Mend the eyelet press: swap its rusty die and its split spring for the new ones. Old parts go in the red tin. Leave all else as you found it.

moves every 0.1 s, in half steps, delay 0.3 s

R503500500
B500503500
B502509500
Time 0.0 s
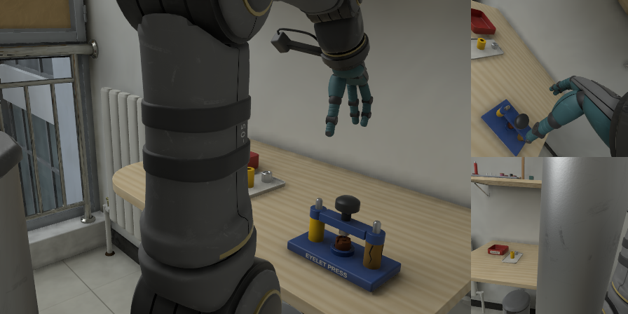C518 R545536420500600500564500577081t513490603i518589604m503590605e495489328

B503519500
B505529500
B506538500
B508546500
B509554500
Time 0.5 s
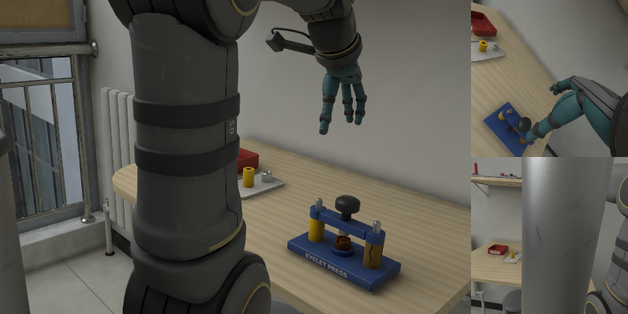C518 R542536423500600500564500577081t513490603i518589604m503590605e492489331

B510560500
B510565500
B511568499
B511570499
B511571500
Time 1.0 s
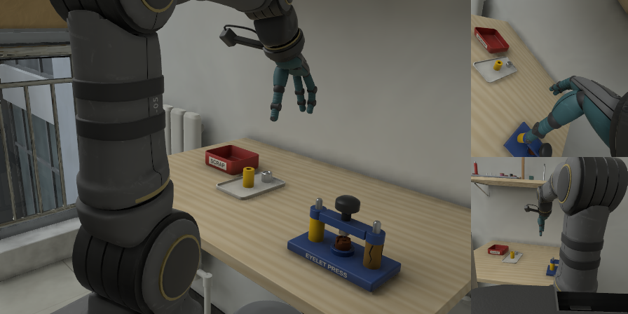C518 R524536444500600500564500577081t513490603i518589604m503590605e476489350

B511570500
B511568500
B511565500
B510560500
B509554500
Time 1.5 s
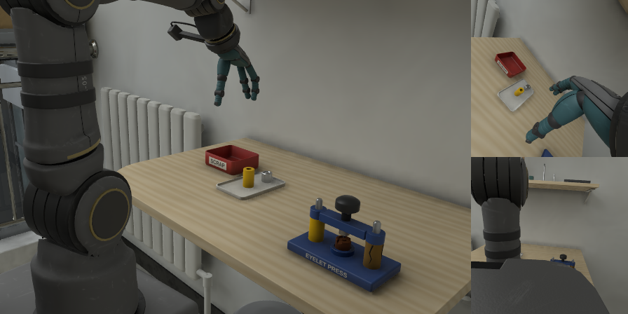C518 R500536472500600500565500576081t513490603i518589604m503590605e452489378

B508547500
B507539499
B505530499
B503520500
B501511500
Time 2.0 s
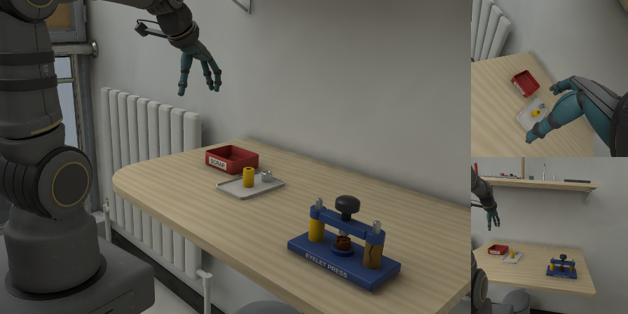C518 R481536494500600500565500576081t513490603i518589604m503590605e432489401

hold
hold
hold
hold
hold
